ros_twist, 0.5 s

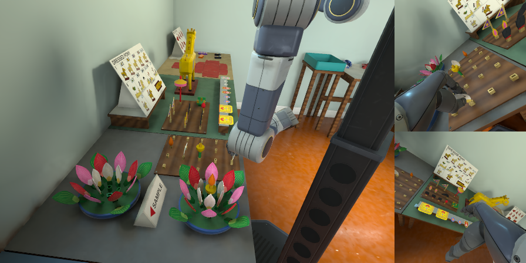R 362 -401 400, 0 0 -100, 91 42 0, 96, tips 15 -12 123, 21 106 124, 4 106 125, -13 107 122, -28 104 102. L 240 22 63, 17 13 -98, -76 -61 -22, 0, tips 15 -37 124, 23 -51 126, 6 -54 125, -10 -40 62, -22 -39 57. Base. Camera -132 666 604, 57 -63 -53, -72 -69 5

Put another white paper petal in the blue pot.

right_twist: {linear: {x: 0.000, y: 0.000, z: 0.000}, angular: {x: 0.00, y: 0.00, z: 0.00}}
right_gripper: {position: 0.096}
right_thumb: {thumb_x: 0.000, thumb_y: 0.000, thumb_z: 0.000}
right_index: {index_x: 0.000, index_y: 0.000, index_z: 0.000}
right_middle: {middle_x: 0.000, middle_y: 0.000, middle_z: 0.000}
right_ring: {ring_x: 0.000, ring_y: 0.000, ring_z: 0.000}
right_little: {little_x: 0.000, little_y: 0.000, little_z: 0.000}
left_twist: {linear: {x: 0.080, y: 0.036, z: 0.125}, angular: {x: -0.03, y: 0.03, z: 0.16}}
left_gripper: {position: 0.000}
left_thumb: {thumb_x: 0.000, thumb_y: 0.000, thumb_z: 0.000}
left_index: {index_x: 0.001, index_y: -0.002, index_z: 0.002}
left_middle: {middle_x: 0.000, middle_y: 0.003, middle_z: -0.002}
left_ring: {ring_x: 0.000, ring_y: 0.000, ring_z: 0.000}
left_little: {little_x: 0.000, little_y: 0.000, little_z: 0.000}
cmd_vel: {linear: {x: 0.000, y: 0.000}, angular: {z: 0.000}}
